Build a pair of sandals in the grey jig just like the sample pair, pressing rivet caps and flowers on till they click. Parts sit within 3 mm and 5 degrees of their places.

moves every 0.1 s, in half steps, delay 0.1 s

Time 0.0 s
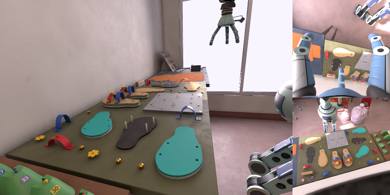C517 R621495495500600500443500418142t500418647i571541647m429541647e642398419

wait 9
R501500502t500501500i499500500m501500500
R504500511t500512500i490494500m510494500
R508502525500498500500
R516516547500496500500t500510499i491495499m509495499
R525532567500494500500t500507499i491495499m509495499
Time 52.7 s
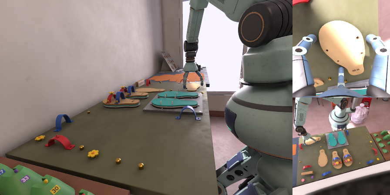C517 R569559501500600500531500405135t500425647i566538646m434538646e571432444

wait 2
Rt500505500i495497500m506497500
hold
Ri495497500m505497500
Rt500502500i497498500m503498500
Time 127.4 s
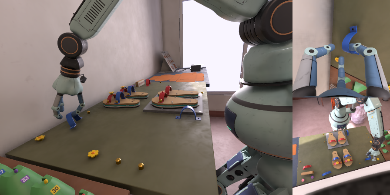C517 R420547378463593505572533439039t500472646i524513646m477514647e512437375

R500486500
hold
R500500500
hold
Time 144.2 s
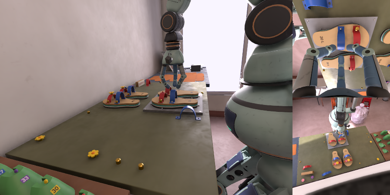C517 R527537411499600500435499576031t500476646i521512647m480511646e562399385

R457496462500480500500t500503499i494497498m505497498
R438500443500472500500t500512495i485492492m515492492
R424506420500464500500t500499501i501501501m500500501
R416512404500460500500t500507497i492495496m508495496
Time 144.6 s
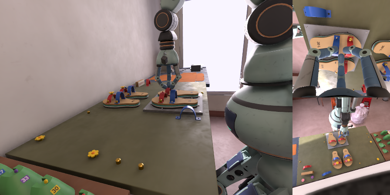C517 R517536401500600501423499564006t500486643i508505641m492505641e557400382

R418516391498458501500t500493504i510506506m490506506
R424520384498456501500
R435522378498456501500m490506505
R447524375498458501500
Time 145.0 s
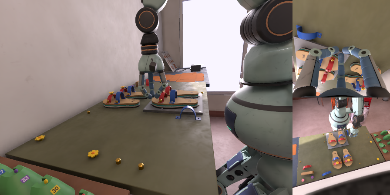C517 R500540377500600501407500536019t500481646i515509646m485509646e545406375

R460526376498458501500
R469528379498456501500
R479528383498456501500
R489528388498458501500
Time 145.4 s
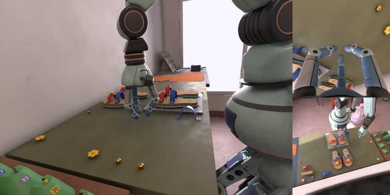C517 R491546351500600501400500504024t500480646i517510647m483510647e536412364

R498528395498458501500
R503526404498458501500
R506522418497462499500
R507520434497468499500
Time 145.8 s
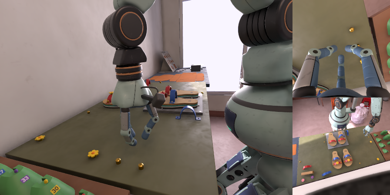C517 R491551329500600501404500472024t500480646i517510647m483510647e531417352

R506518456498476501500
R504512473498486501500
R500506487498494501500
hold
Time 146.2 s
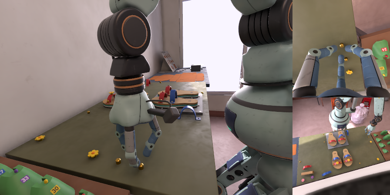C517 R492554320500600501409500459024t500480646i517510647m483510647e530419348

hold
hold
R501502502
R499506504
R500510506
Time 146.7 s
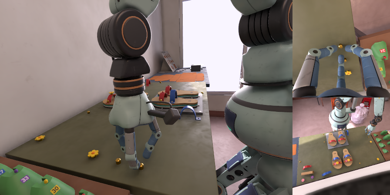C517 R492555320500600500409500458024t500480646i517510647m483510647e529420348

R499510504
R498508501
R500508500
R500510500
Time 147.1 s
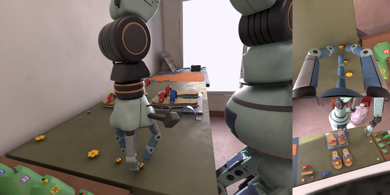C517 R492557321500600500409500458024t500480646i517510647m483510647e528421348

R500510500
R500510500
R500510500
R500508500
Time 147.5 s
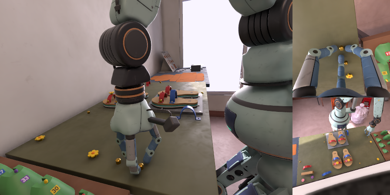C517 R492559321500600500409500458024t500480646i517510647m483510647e527422347

R500500500
Ri501500500
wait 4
Rt500505500i496498500m504498500
hold
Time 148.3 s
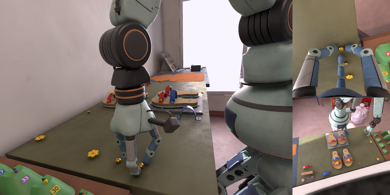C517 R492559321500600500409500458025t500480646i518510646m482510647e527422347

Rt500505500i496498500m505497500
Rt500501499i498499499m502499499
Rt500503499i496498498m504498498
hold
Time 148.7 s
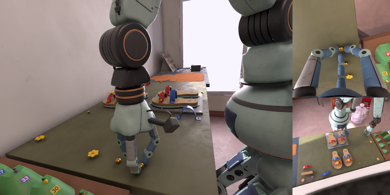C517 R492559321500600500409500458015t500485646i514508646m487508646e527422347

Ri497498499
hold
hold
R500492500
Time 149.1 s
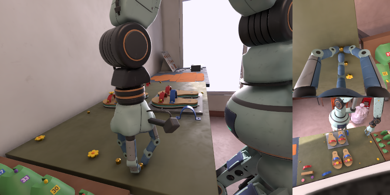C517 R492559321500600500409500458011t500486646i512508646m489506645e527422347

R501484502500498500500
R501482510500492500500
R503482520500484500500
R503482539500468500500
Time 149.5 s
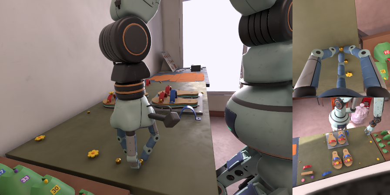C517 R492556322500600500411500454011t500486646i512508646m489506645e530419349

R503484558500454500500
R508484578500442500500
R512486591502436499500
R515486600502432499500
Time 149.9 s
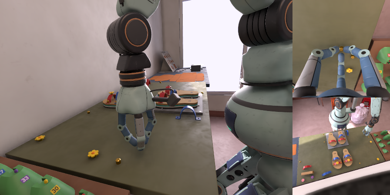C517 R493552336500600499434499425011t500486646i512508646m489506645e533415359

R520488603502430499500
R530488606502430499500i499497499
R538488610502430499500
R546490611502430499500
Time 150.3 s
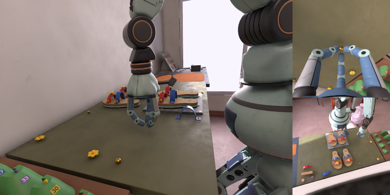C517 R499550359500600500481500402011t500486646i512508646m489506645e538410371

R555490612502430499500
R563490610502430499500
R567492604502432499500
R567494591502438499500
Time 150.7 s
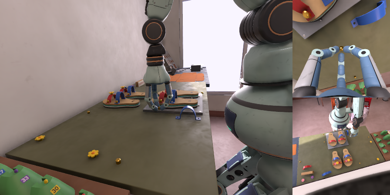C517 R511548383500600499533499406011t500485646i513507646m489506645e547405381

R559494573502448499500
R540494550502462499500
R525496530502476499500
R511498513502488499500
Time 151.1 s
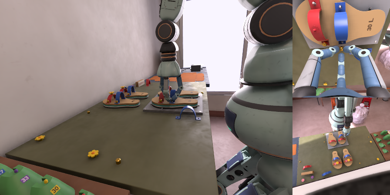C517 R522546397500600499563500422011t500485646i513507646m489506645e552403385

R504500505
hold
hold
R500506500
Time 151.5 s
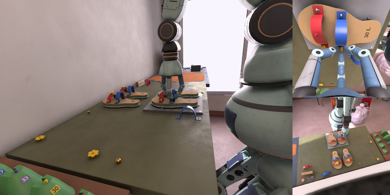C517 R523546398500600500566500425011t500485646i513507646m489506645e552403386

R500510500
R498510501
R500508500
R500508500
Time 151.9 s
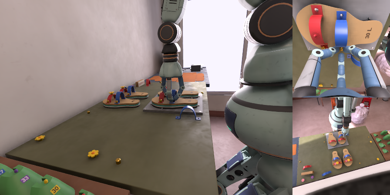C517 R523548399500600500566500425011t500485646i513507646m489506645e550404386

R500508500
hold
hold
hold
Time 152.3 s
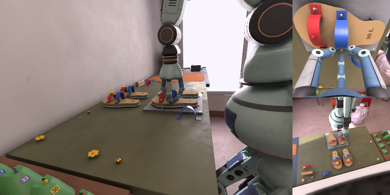C517 R523549398500600500566500425011t500486646i513507646m489506645e549405387

Ri500499500
R500498500t500501500i499500500
R500494500t500498500i502501500m498501500
R500490500t500496500i503502500m497502500
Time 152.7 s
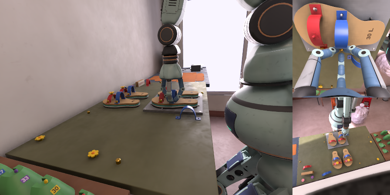C517 R523549398500600500566500425012t500485646i513508646m489506645e549405387

R502488499i503501500
R506488500t500497500m497502501
R511490501m497502501
R513492500i501500500m497501501
